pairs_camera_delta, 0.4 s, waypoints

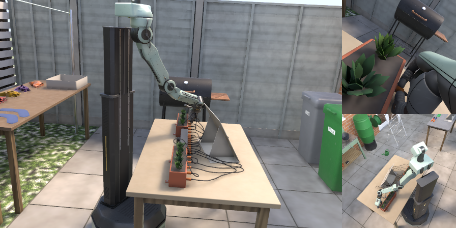R 170 69 2434, -16 93 34, 5 -33 94, 0, tips 20 43 128, 24 69 131, 8 54 76, -13 52 67. Base. Camera 803, 5 -95 -30

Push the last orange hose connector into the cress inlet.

position x=-15 y=+2 z=-1 rotation rx=-0.1 ry=-0.4 rz=+0.0 thumb thumb_x=+5 thumb_y=+22 thumb_z=-12 index index_x=+5 index_y=-21 index_z=-14 middle middle_x=+0 middle_y=+0 middle_z=+1 ring ring_x=+0 ring_y=+0 ring_z=+0
